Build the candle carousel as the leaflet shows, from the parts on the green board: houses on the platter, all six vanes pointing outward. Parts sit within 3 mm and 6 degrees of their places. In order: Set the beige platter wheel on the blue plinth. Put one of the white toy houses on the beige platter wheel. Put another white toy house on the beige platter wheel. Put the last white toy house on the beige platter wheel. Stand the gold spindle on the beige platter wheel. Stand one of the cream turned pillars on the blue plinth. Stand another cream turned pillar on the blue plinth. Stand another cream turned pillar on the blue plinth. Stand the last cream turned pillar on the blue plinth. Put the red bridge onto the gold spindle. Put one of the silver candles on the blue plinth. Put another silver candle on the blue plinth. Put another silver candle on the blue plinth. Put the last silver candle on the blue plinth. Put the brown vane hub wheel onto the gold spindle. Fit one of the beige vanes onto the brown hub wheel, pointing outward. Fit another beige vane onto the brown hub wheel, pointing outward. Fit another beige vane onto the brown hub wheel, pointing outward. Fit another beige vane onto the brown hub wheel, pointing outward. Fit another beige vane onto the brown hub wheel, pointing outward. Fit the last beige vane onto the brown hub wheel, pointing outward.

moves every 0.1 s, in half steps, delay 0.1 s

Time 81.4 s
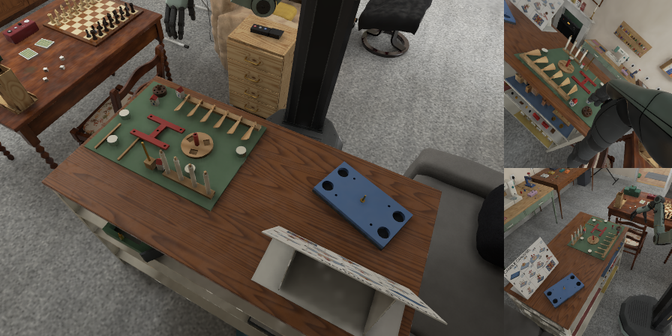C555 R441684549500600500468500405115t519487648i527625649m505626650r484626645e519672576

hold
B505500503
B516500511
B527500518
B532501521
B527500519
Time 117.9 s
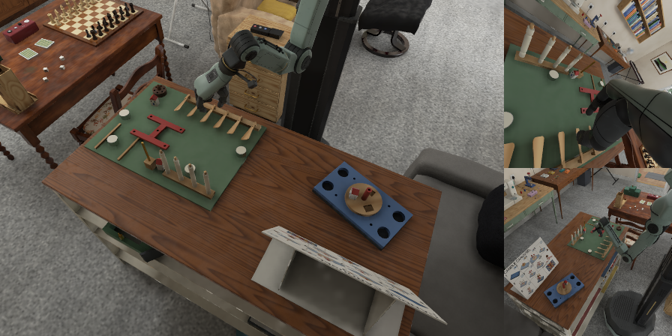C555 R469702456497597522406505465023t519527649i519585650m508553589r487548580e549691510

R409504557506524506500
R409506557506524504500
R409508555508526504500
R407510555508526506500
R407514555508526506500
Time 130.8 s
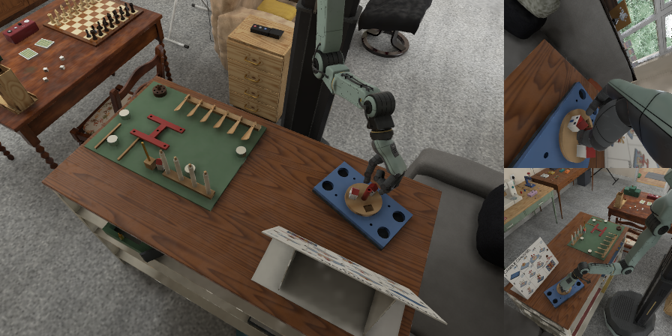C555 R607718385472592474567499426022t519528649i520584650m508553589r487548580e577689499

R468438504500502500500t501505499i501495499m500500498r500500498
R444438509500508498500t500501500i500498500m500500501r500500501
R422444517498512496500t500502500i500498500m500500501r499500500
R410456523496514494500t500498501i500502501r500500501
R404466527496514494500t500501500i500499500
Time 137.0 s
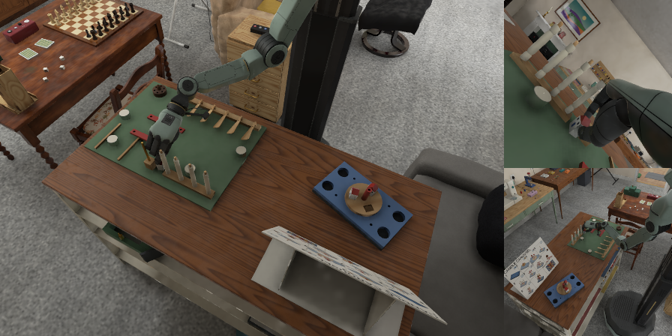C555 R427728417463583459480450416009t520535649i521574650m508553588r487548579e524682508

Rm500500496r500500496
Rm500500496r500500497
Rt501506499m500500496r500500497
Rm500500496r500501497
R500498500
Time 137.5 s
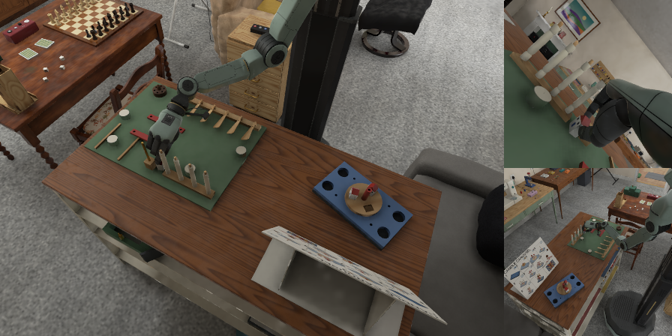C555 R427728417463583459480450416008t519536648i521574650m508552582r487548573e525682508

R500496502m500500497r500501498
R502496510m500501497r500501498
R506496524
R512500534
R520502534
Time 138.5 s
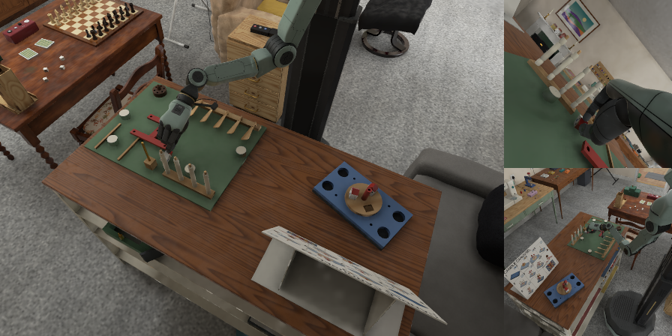C555 R435727429463583459479450416000t520541648i522567649m508553577r487551569e534688516

R512504510
Rt499499501i499504502m499499512r500497511
Rt499501501i499501502
Rt499502501i500499501
R500500500t500504500i501495500
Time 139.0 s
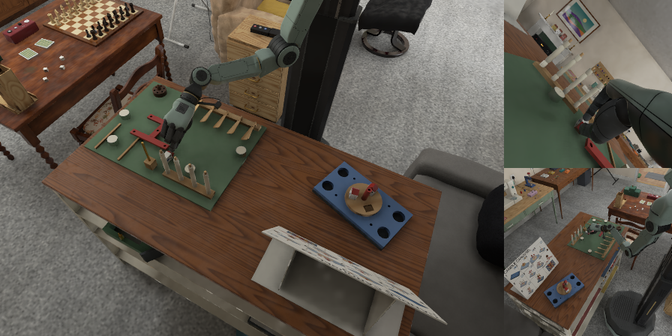C555 R437728430463583459480450416000t520542649i522568651m508552588r487548579e537689518

R500496500t500505500i501495500
R500484500t500505500
R500470500t500504500
R500462500500506496500t500501499i500497499
R500462498502512494500t500503499i500495499
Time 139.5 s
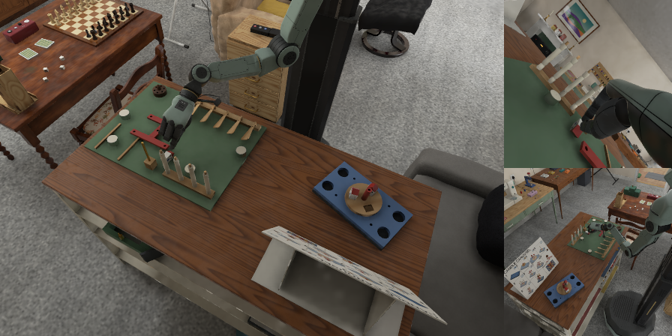C555 R437723431463584459479450416000t520547649i522564651m507552589r487548580e538689518

R500472496504520490500t500498500i500501500
R498482496504528484500t500489500i498512500
R496488494502532484500t500484500i498518501
R494490492500532484500t500486500i498519499
R492494494500532484500i499511499
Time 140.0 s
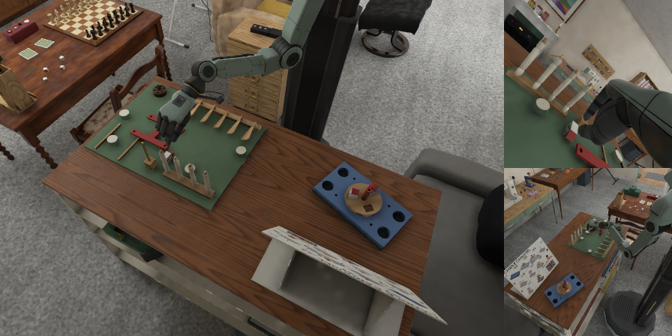C555 R436718430466589470454456423010t519535649i521575651m507553589r487548580e540690516

R492494494500532484500
R492498492498530484500
R492500492496532484500t500499500
R492502494496532484500
R492502494496532484500
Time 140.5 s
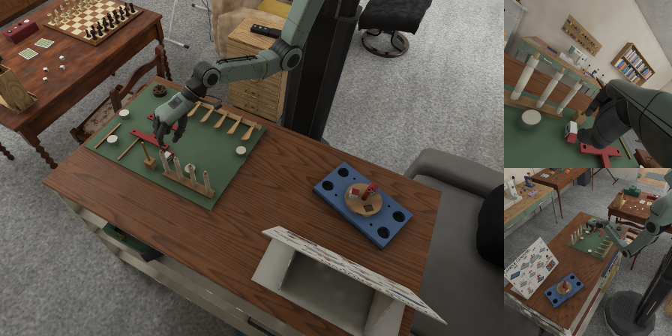C555 R434717428473593477427465442018t519530649i520582650m508553589r487548580e539689512

R494504494494532486500
R496506496492532486500
R494506496492530486500
R494506496490530486500
R496506496490532486500
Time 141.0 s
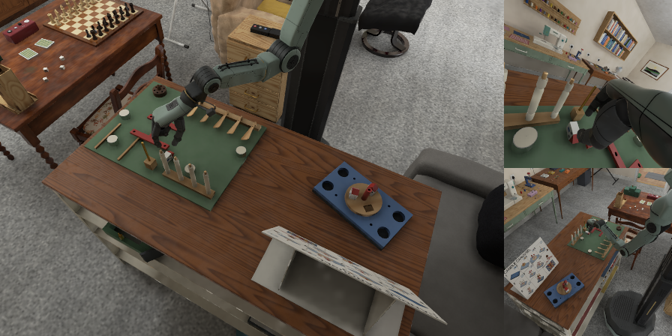C555 R433719427480595477409473468019t519530649i520582650m508553589r487548580e537687507

R496508498490532488500
R496508498488532490500
R498508498488530490500
R496508500486530490500
R496508500486532490500
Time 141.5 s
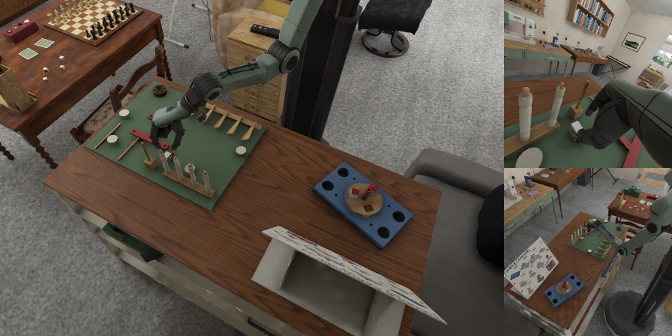C555 R432721426483594472402483500019t519530649i520582650m508553589r487548580e535685503

R498508498486532492500
R500508498486530494500
R500510500484530494500
R500510500484532494500
R500508500484532496500
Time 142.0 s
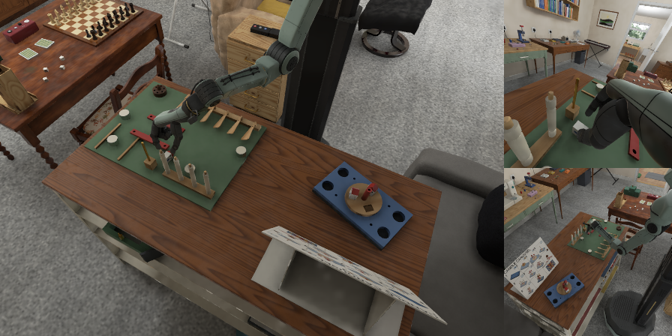C555 R431723426481591463405493531019t519530649i520582650m508553589r487548580e535684500

R500510500486530498500
R500512500488524500500
R500514500492516500500
R502510500496508500500
hold
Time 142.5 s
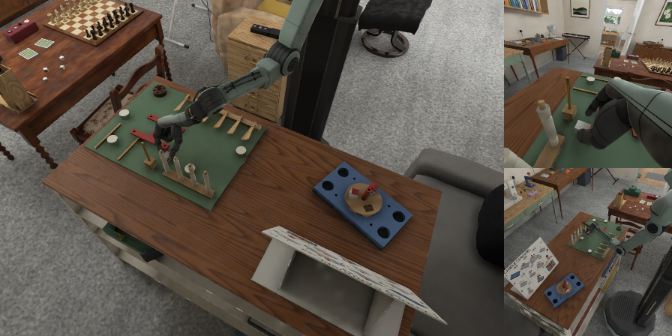C555 R431726426473587458414499552019t519530649i520582650m508553589r487548580e535684498

hold
hold
R498510500498500496500
R498522502496500494500
R498530502
R500532500
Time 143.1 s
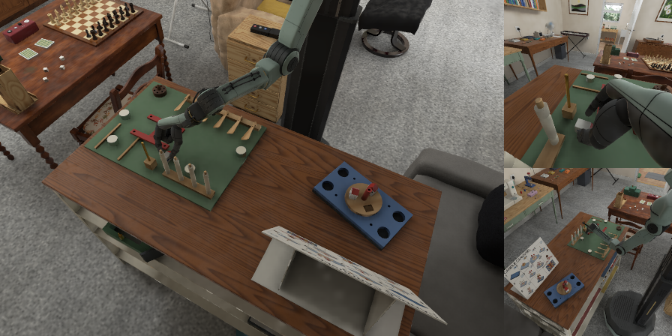C555 R431729426475587457415502552019t519530649i520582650m508553589r487548580e534683498

R500526500
R500516500
hold
hold
Rt500502500i500499500
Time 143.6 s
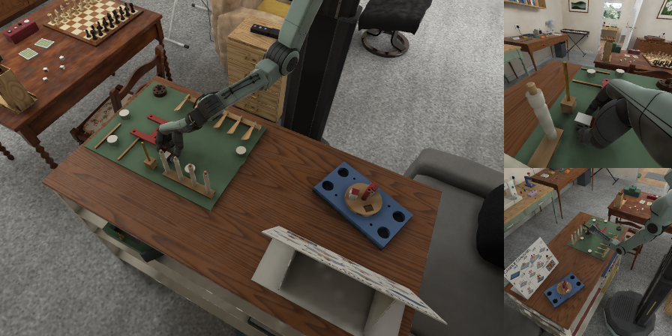C555 R431734426475587456415502552019t519530649i520582650m508553589r487548580e534683498

Rt500506500i500496500
Ri500496500
Rt500505500i500495500
Rt500504500i500495500
Rt500504500i500495500
Rt500505500i501495500
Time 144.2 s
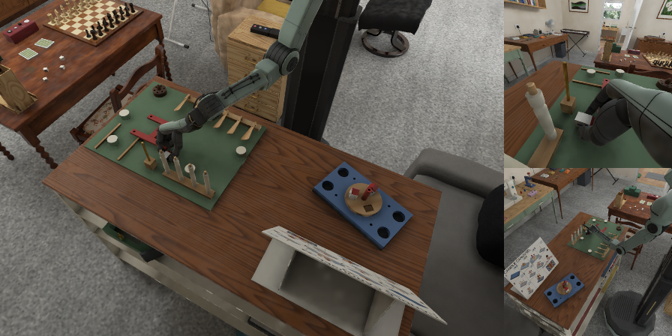C555 R431734426475587456415502552009t520536649i521577650m508552589r487548580e534683498

Rt500502499i500497499
Rt500506498i501494498m500500497r500501497
R500502500t501507497i501493497m501500496r500500496
Rt501509498i501492498
Ri501493498m500500496r500500497
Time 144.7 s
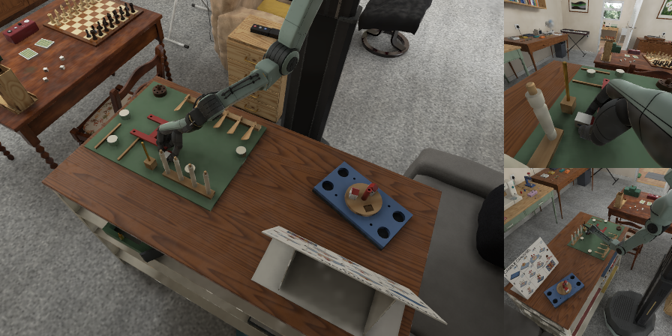C555 R431735426475587456415502552007t519538649i521574650m508553587r487549577e534683498

Rm500500496r500500497
Rt501508498m500500496r500500497
Rm500500496r500501497
R500498500m500500496r500501497
R500484500
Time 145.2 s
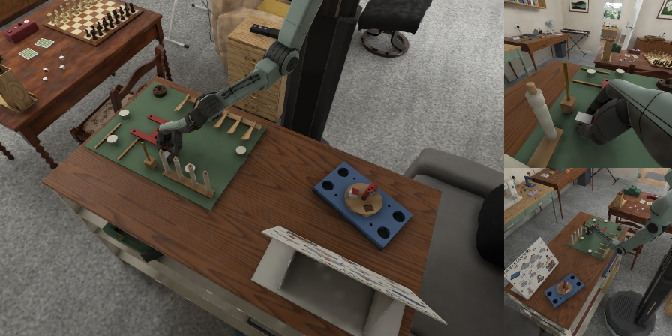C555 R431735426475587456415502552007t520538649i521575650m508553581r487549572e534683498

R500468500502498498500m500500497r500501497
R504462498512492492500
R506464498522486488500m500501498r500501498
R508470498528482486500r500501498
R510474498530480484500
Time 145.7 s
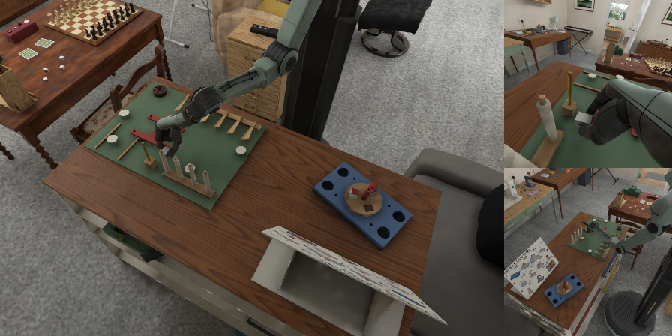C555 R432727426482591463412502547007t520538649i521575650m508553577r487550569e532682496

R514476500530480486500
R520476500530480488500
R526478502532480488500
R528480500532480490500
R530484502532482490500
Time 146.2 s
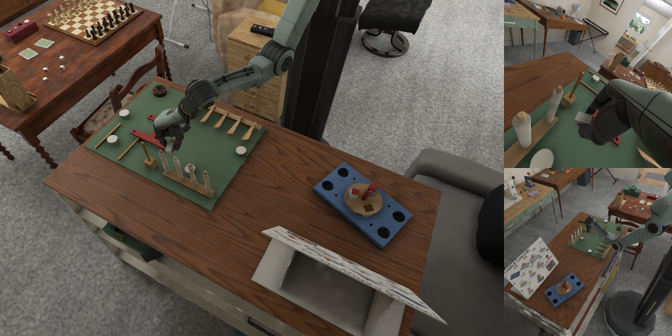C555 R437721427498599489405501530007t520538649i521575650m508554576r487551567e528677490

R532488502532482492500
R534492504532480492500
R534496504532480494500
R532500502532482496500
R532506502532482496500
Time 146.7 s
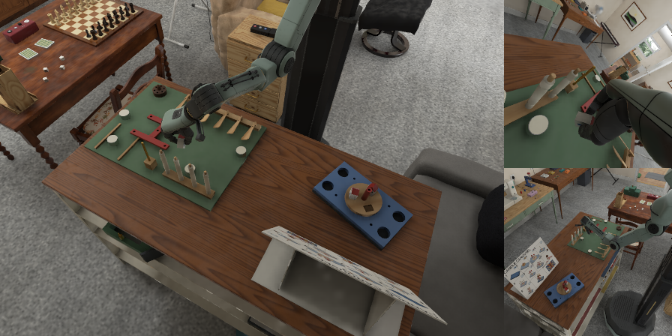C555 R446718430503598519401501512007t520538649i521575650m508554576r487551567e529675484

R530510502532482498500
R526512502532480498500
R522514502532480500500
R520514500532480502500
R518516500532482502500
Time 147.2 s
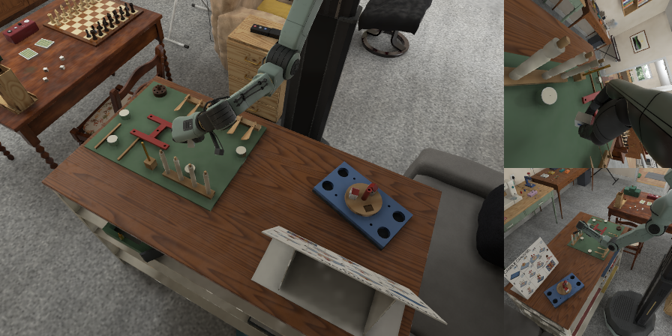C555 R454720432498587548400501495007t520538649i521575650m508554576r487551567e533674480

R516516498532482504500
R514516498532480506500
R512516498532480506500
R512516500530480506500
R510518500530482508500
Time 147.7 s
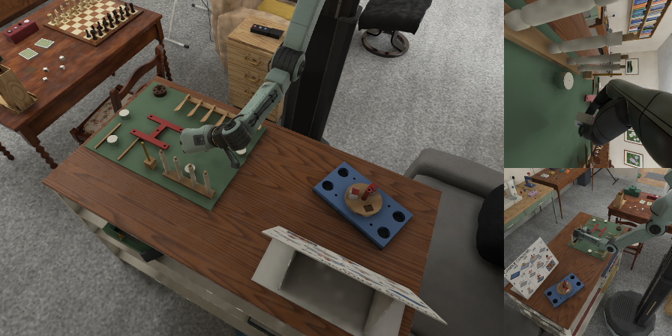C555 R457724432483568571403501477007t520538649i521575650m508554576r487551567e537673476

R508524500528484510500
R504526498522484508500
R504524500512490504500
R502520500
R500512502
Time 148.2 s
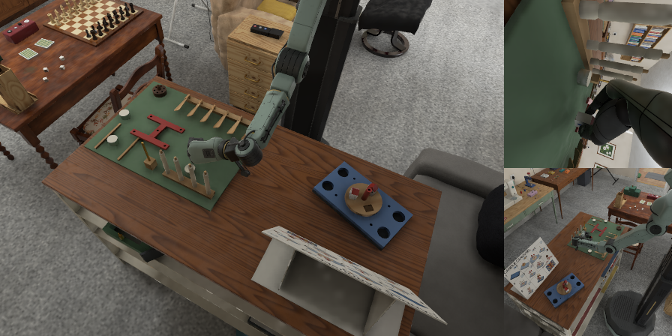C555 R458729433468549581407501463007t520538649i521575650m508554576r487551567e540672474

hold
hold
hold
hold
R502502500500500502500
R502504500500500506500
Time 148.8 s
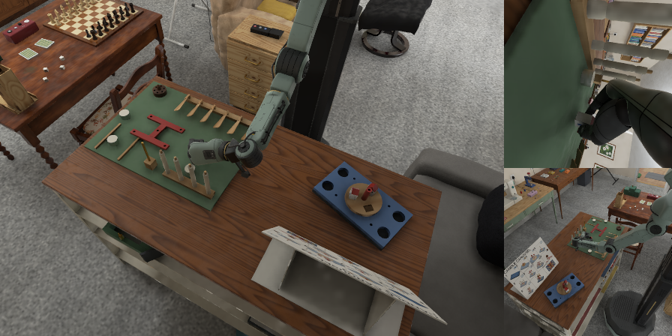C555 R458731433468549581407500463007t520538649i521575650m508554576r487551567e540672473

R502506500498500506500
R502504500
hold
R500502500
R500504500
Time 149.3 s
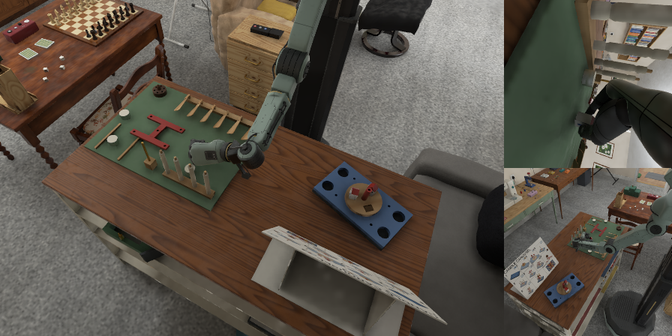C555 R459732433467549580407497463007t520538649i521575650m508554576r487551567e540672473

R500504500
hold
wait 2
Rt501504499i501496499
Rt501500500i500499500
Rt500499500i500501500
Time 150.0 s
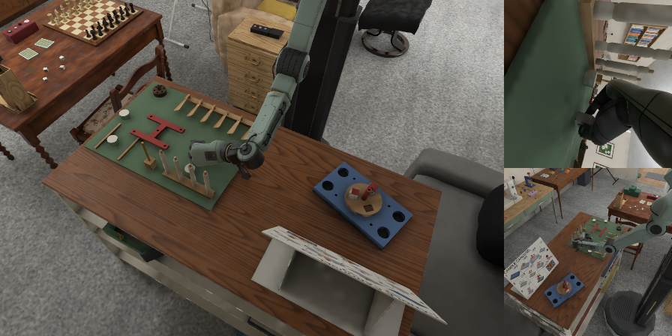C555 R459733433467549580407497463007t520538649i521575650m508554576r487551567e540672473

hold
Rt500499500i500501500
Rt500499500i500501500
Rt499496500i499504500
Rt500497500
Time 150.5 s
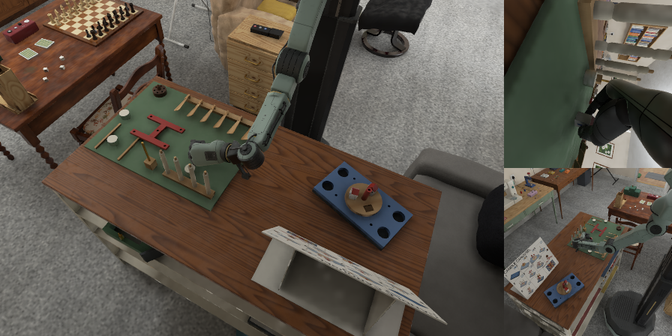C555 R459733433467549580407497463010t520536649i521577650m508554576r487551567e540672473

Rt500497500i500502500m500500502r500499504
Rm500500507r500498506
Rr500499508
Rm500500506r500499507
Ri499500500r500499506
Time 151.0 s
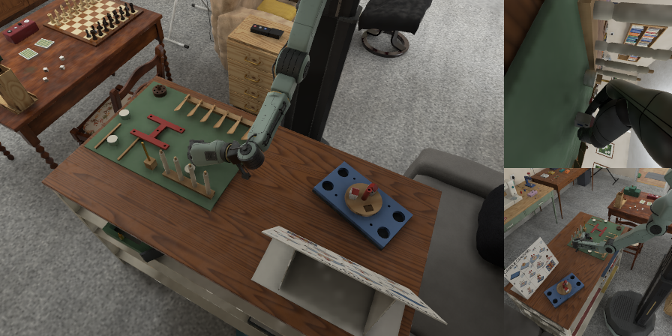C555 R459733433467549580407497463015t520533649i521580650m508554582r487549573e540672473

Rm499500503r500499504
Rm499500503
R500492500r500500501
R500476500m500500502
R500460500m500500502
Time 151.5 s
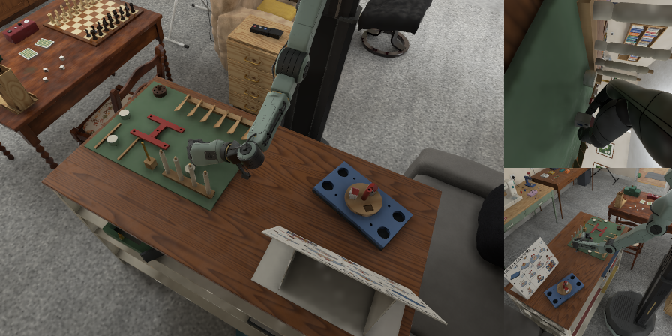C555 R459732433467549580407497463015t520533649i520580650m508553586r487548579e540672473

R502450502m500500502
R502458502498492500500t500497500i500503500
R502478502492482496500t500494500i500505500m500499502
R502488504490476494500
R504490506488470492500i499503500
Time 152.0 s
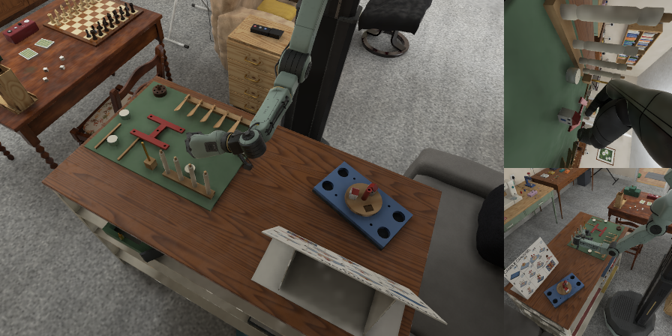C555 R459722433462552576410497457019t520530649i520583650m508553589r487548579e544678481

R504492506486468492500
R502492506486468490500
R502492506486468490500
R502492506486466488500
R502492506488466488500
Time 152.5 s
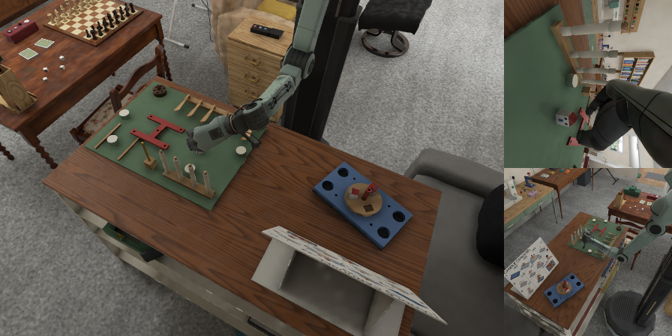C555 R459720433448565555426498433023t520527649i520585650m508552590r487548579e551688499

R500492506490468486500
R500492506490468486500
R500492504490466484500
R500492504490466484500
R498492506492468484500
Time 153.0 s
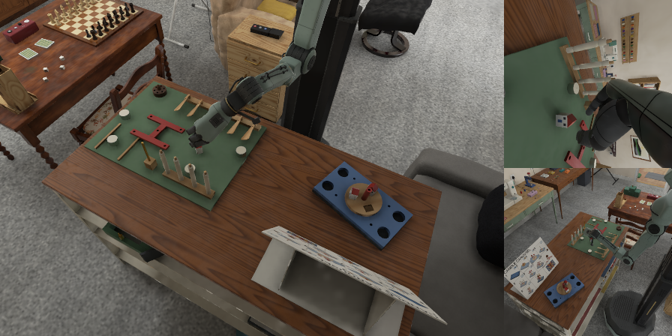C555 R459718433444577531451499413023t520527649i520585650m508552590r487548579e553692511

R498494508494468482500
R496494506494468482500
R492496506496466482500
R494500506498466482500
R494504506498468480500
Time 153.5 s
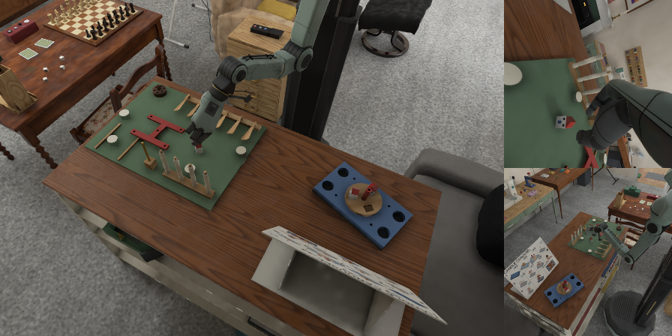C555 R459717434449585511477499403023t520527649i520585650m508552590r487548579e549692515

R494506504498468480500
R494506504500468480500
R496506502502468480500
R496506502504466480500
R496506502504466482500
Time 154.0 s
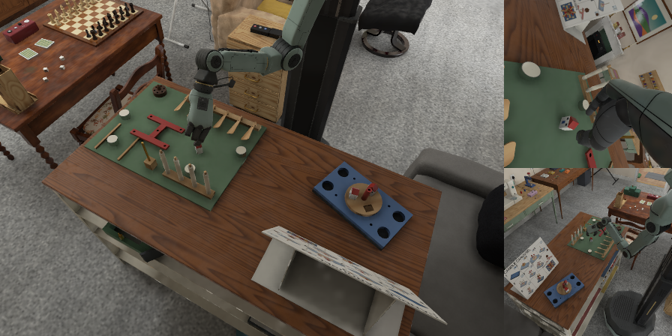C555 R458718434465593495512499401023t520527649i520585650m508552590r487548579e538689512

R496506500504468482500
R496508500506476486500
R498510500504482490500
R500506500502490494500
hold
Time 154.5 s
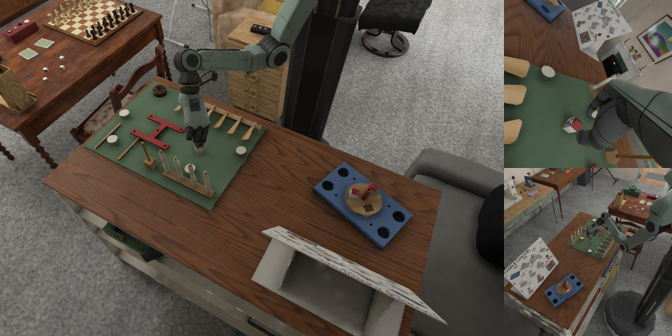C555 R458721434480598491538500407023t520527649i520585650m508552590r487548579e526683507

hold
R502514500500504500500
R502528498500506500500
R504540498
R502544500
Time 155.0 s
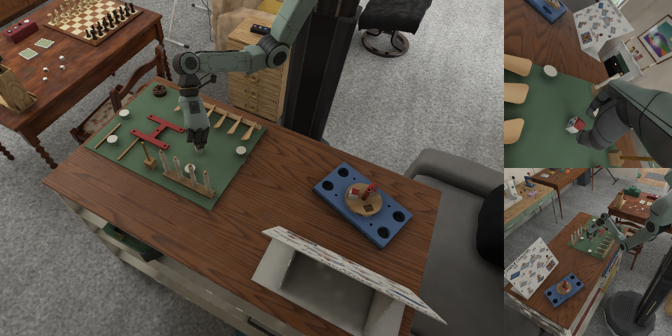C555 R458724434481598492537500407023t520527649i520585650m508552590r487548579e526683508

R500534500
R500518500
R500508500
hold
hold
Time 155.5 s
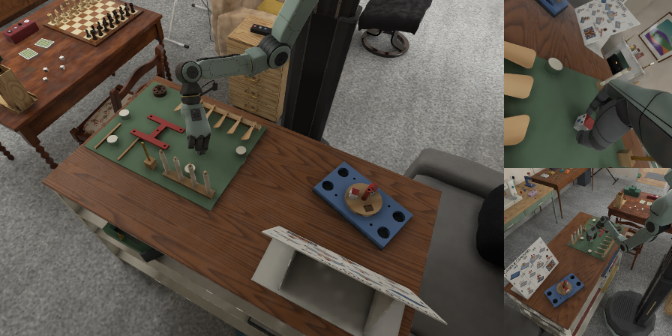C555 R458731434481598492537500407023t520527649i520585650m508552590r487548579e527684508

Rt500503500i500497500
Rt500506500i501494500
Ri501494500
Rt500505500i501494500
Rt500504500i500494500
Rt500504500i500494500
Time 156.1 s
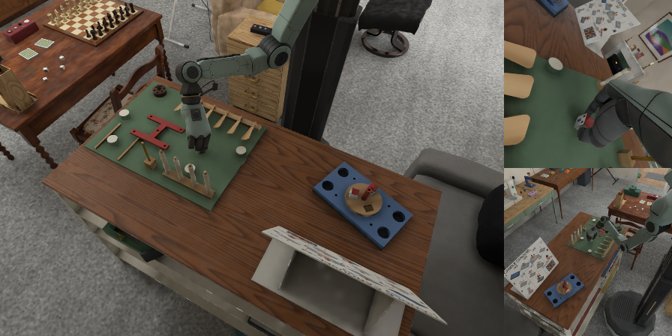C555 R458731434480598492537500407013t520533649i521579650m508552590r487548579e528684508

Rt500501499i500497499
Rt500505498i501494498m500500498r500500498
Rt500508498i501492498m500499496r500500496
Ri501493498
Rm500500496r500500496
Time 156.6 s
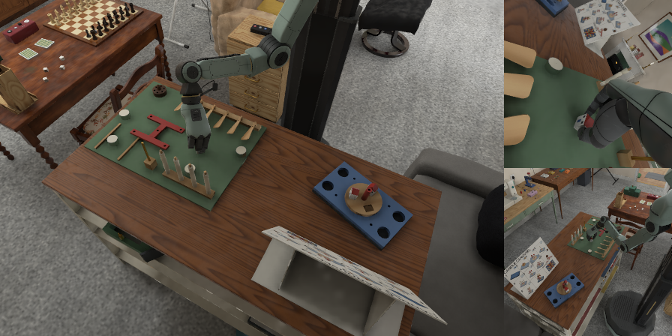C555 R458731434480598492537500407011t519534648i521576650m508552587r487549577e528684508

Rt501508498i501493498m500500496r500500497
Rm500500496r500500497
R500498500m500500496r500501497
R504486498
R512474494m500500496r500501497
